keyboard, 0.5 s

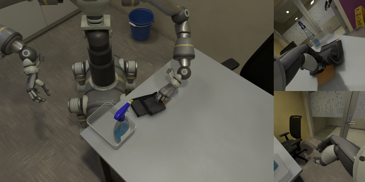R -388 896 625, 63 70 -34, -42 -6 -91, 22, tips 13 22 104, 20 56 105, 5 57 105, -8 34 56, -18 33 50. L 141 1092 750, -35 91 -22, 63 40 66, 3, tips 13 -27 105, 21 -43 106, 5 -43 106, -8 -36 47, -18 -35 43. Camera 1119, 2 80 60, 100 -2 0

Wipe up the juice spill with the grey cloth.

L> d40 f6 s17 x3 ring -1 -1 0
